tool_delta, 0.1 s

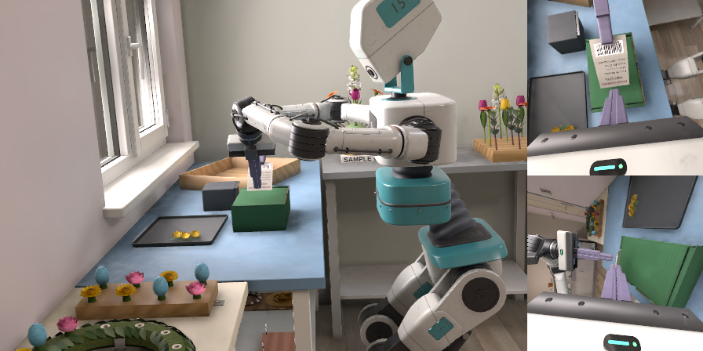R -33 367 1967, -9 47 -88, 5 88 47, 0. L -45 405 1851, 5 88 47, 100 0 -10, 0. Base. Camera 543, -1 20 98, 100 7 0

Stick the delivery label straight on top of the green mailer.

R501517506499499499499 L500500500500500500501 B500500500
